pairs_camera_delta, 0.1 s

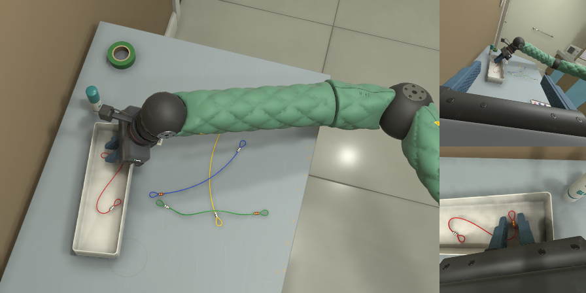R -229 12 1482, -59 34 73, -7 -92 37, 19. L -293 359 1096, 27 -86 43, 96 19 -21, 110. Camera 2251, 1 -38 -93

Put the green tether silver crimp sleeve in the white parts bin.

R: position x=+1 y=-1 z=-3 | L: position x=+0 y=+0 z=+0 rotation rx=+0.1 ry=+0.0 rz=+0.0
